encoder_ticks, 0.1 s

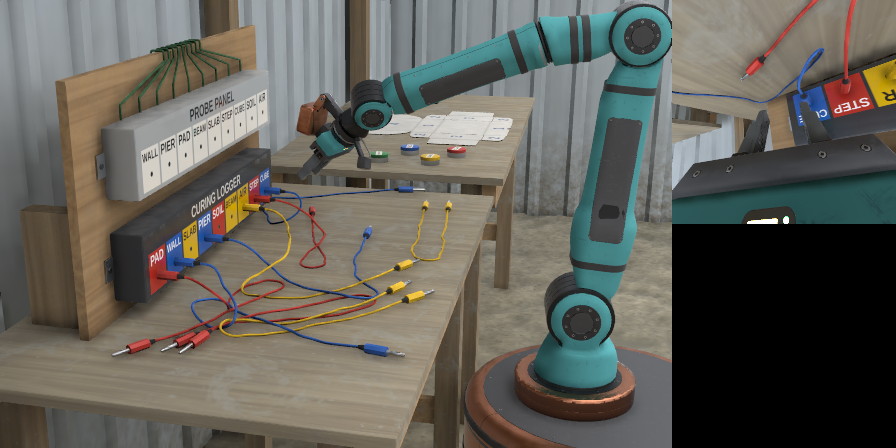R joints 9 -12 123 -31 31 44, 639 -155 116, 59 -37 -72, 53 85 0, 44. Camera 594 1914 637, -1 -95 -30, -100 1 -1
2155,1913,3444,1696,2400,2548,44

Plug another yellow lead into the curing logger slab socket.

2113,1860,3481,1550,2563,2844,44
